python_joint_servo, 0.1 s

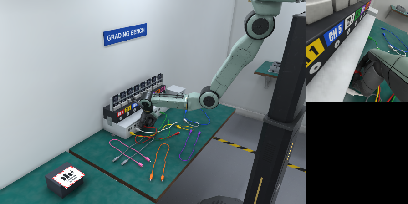R joints -26 19 68 -24 -85 120, 609 170 20, 22 29 -93, 8 -96 -28, 0, tips 23 43 128, 25 67 131, 8 54 76, -14 52 68. Torso joints 779. Base. Camera -301 1133 860, 58 -68 -45, -75 -66 2
arm.servo_j([-0.457, 0.323, 1.190, -0.424, -1.475, 2.090])
arm.gripper.move(0.000)
arm.move_thumb(0.023, 0.043, 0.128)
arm.move_index(0.025, 0.067, 0.131)
arm.move_middle(0.008, 0.054, 0.076)
arm.move_ring(-0.014, 0.052, 0.068)
torso.move(0.779)
base.move(0.000, 0.000, 0.000)

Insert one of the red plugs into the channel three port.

arm.servo_j([-0.461, 0.321, 1.199, -0.425, -1.477, 2.090])
arm.gripper.move(0.001)
arm.move_thumb(0.028, 0.067, 0.113)
arm.move_index(0.030, 0.041, 0.112)
arm.move_middle(0.008, 0.053, 0.076)
